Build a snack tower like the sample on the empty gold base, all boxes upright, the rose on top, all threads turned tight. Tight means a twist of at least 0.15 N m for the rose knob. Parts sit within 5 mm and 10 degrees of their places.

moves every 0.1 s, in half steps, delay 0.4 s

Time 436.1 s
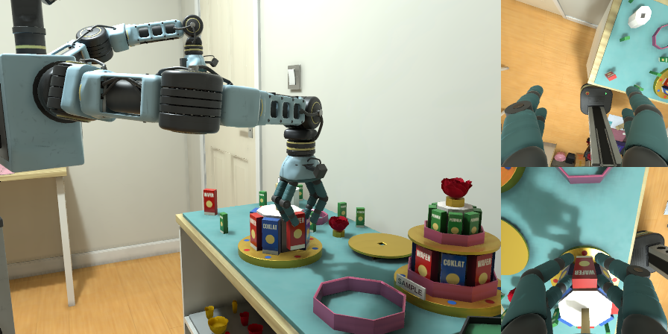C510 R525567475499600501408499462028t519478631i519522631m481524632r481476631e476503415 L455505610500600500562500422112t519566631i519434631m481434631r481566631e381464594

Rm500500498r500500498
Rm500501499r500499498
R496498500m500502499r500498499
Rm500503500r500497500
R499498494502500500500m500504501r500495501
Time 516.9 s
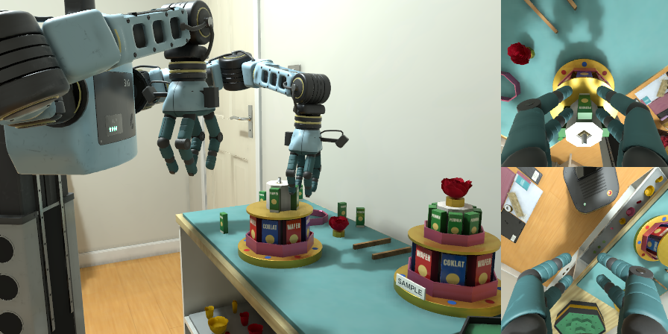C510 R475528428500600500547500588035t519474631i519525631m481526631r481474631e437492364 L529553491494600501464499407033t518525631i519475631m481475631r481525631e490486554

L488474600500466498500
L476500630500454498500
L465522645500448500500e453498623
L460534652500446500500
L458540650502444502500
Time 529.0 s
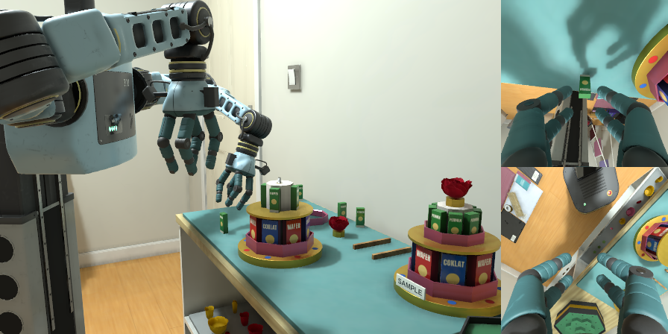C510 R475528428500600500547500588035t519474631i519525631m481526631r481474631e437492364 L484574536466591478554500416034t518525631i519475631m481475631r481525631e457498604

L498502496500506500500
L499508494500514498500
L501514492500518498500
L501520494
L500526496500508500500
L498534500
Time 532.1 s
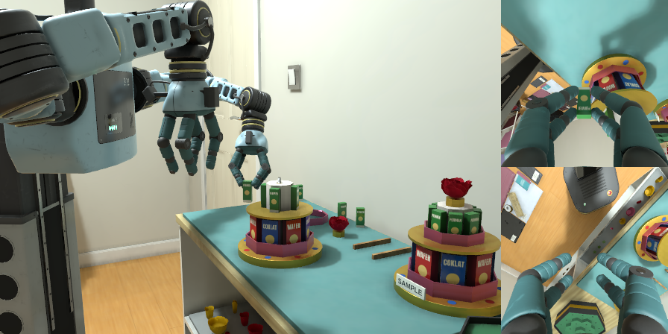C510 R475528428500600500547500588035t519474631i519525631m481526631r481474631e437492364 L499556522494592460599500485015t518516631i519485631m481482632r481517632e456494604

L521504475498460498500m500505499r500495498
L510516487498474498500m500505499
L503514494m500506498
hold
hold
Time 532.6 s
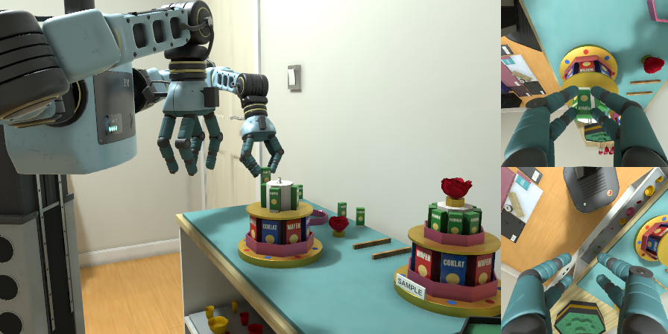C510 R475528428500600500547500588035t519474631i519525631m481526631r481474631e437492364 L508548514512592462595500531015t518516631i519484631m481482632r481517632e461489601

Lm500506498
Lm500507498r500494498
L498502500
L498510500502500500500
L498520498504498501500
L500526496m500507498
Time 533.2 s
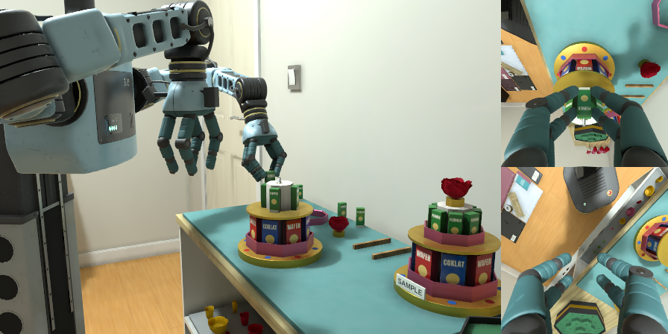C510 R475528428500600500547500588035t519474631i519525631m481526631r481474631e437492364 L509550513516591463592500539015t518516631i519484631m481483631r481517631e463489600

L499528494r500493498
L500524496m500508498
L498518498t500506500i500493500m500501498r500499498
Lt500509500i500490500m500497498r500504498
Li500492500m500495498r500505498
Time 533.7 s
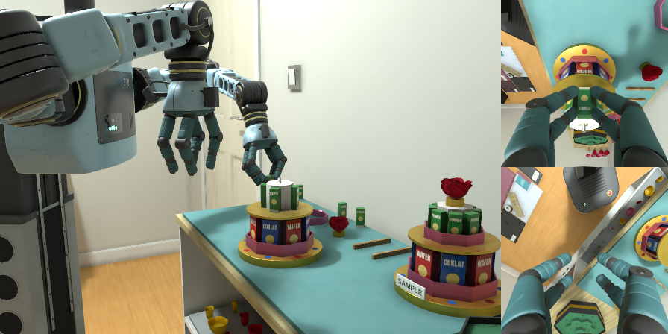C510 R475528428500600500547500588035t519474631i519525631m481526631r481474631e437492364 L509553513515592464592500540015t518516631i519484631m481483631r481517631e464489599

Lm500495499r500505499
Lm500495501r500505501
Lm500496501
L498498502m500497501
L494500513
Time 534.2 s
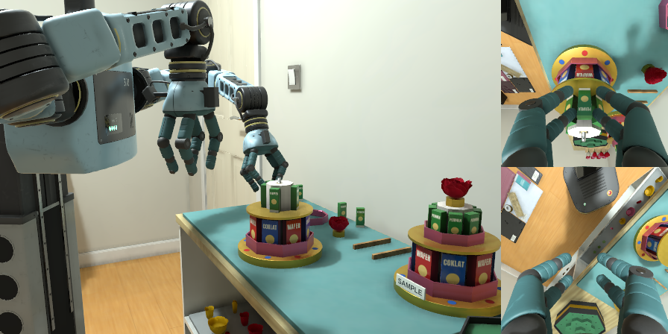C510 R475528428500600500547500588035t519474631i519525631m481526631r481474631e437492364 L509556512515592464592500540033t518525631i519476631m481479630r481522630e465490598

L487500524
L484504536502500502500
L487508542504500501500
L505516538508500503500
L522520530508500503500
L530518512
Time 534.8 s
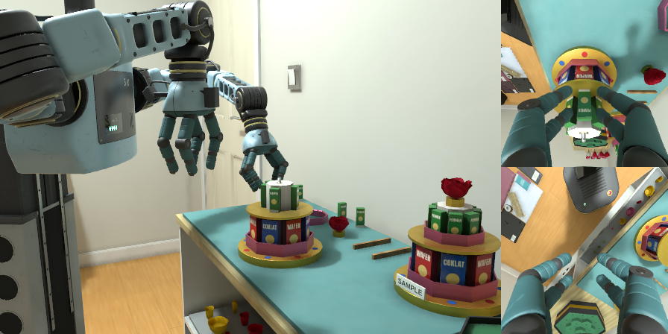C510 R475528428500600500547500588035t519474631i519525631m481526631r481474631e437492364 L508556514516592464592500540033t518525631i519475631m481475631r481525631e464490599

L530514496504500501500
L522508483
L515502476
L511500474
L507498477
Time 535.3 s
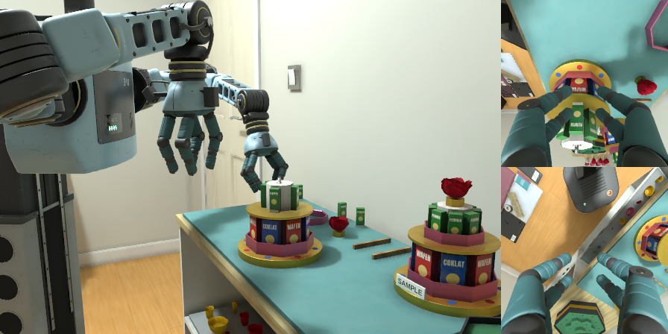C510 R475528428500600500547500588035t519474631i519525631m481526631r481474631e437492364 L510559520514594468592500540033t518525631i519475631m481475631r481525631e462492601

L506498483
L503498488
hold
hold
hold
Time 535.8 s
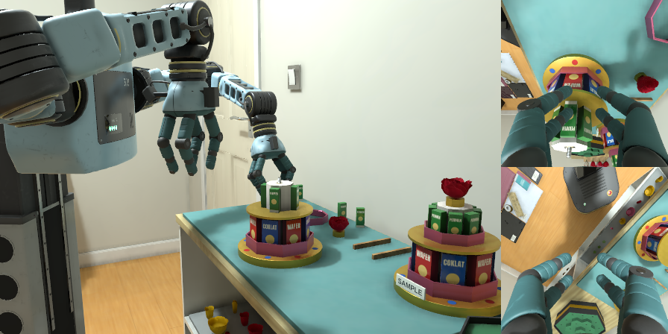C510 R475528428500600500547500588035t519474631i519525631m481526631r481474631e437492364 L514560516513594469592500540033t518525631i519475631m481475631r481525631e468491596

hold
L495494507
L492484515e485492512
L489460524498500498500
L490440531
L508434545
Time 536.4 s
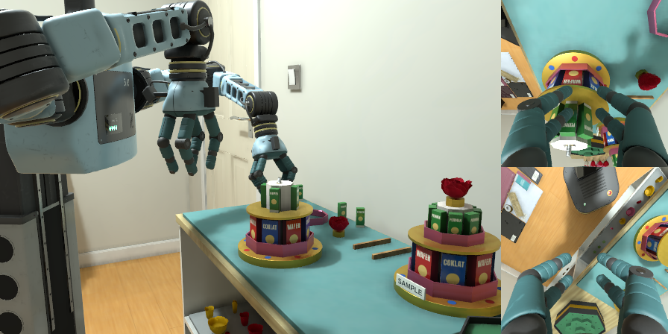C510 R475528428500600500547500588035t519474631i519525631m481526631r481474631e437492364 L514560515514594469592500540033t518525631i519475631m481475631r481525631e468491596

L533446558502498502500
L568476574504498503500
L595508583509498505500
L609536587509498505500
L615550587510498503500
